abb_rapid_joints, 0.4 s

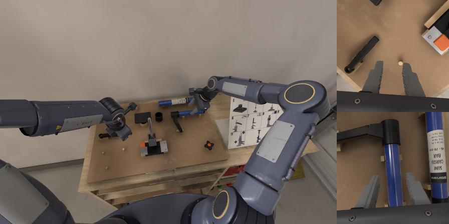R joints 35 46 37 85 -31 46 -85, 576 -236 99, 23 36 -91, 97 0 24, 42. L joints -12 27 8 114 135 -43 -2, 442 127 142, 22 5 -97, -78 -59 -21, 30. Torso joints 513. Base. Camera 49 -14 723, 64 -11 -76, -17 -99 0
T_ROB_R: MoveAbsJ [34.6,45.9,36.8,85.1,-31.0,45.9,-84.8], vmax, fine, tool0;
T_ROB_R: g_MoveTo 42.5;
T_ROB_L: MoveAbsJ [-12.5,26.8,7.7,114.1,134.8,-43.3,-2.0], vmax, fine, tool0;
T_ROB_L: g_MoveTo 30.5;
Set_torso [513.2];
Set_base [0.0,0.0,0.0];

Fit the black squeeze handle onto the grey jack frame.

T_ROB_L: MoveAbsJ [-5.6,38.8,9.4,97.6,132.5,-59.5,-34.6], vmax, fine, tool0;
Set_base [0.2,0.1,0.0];
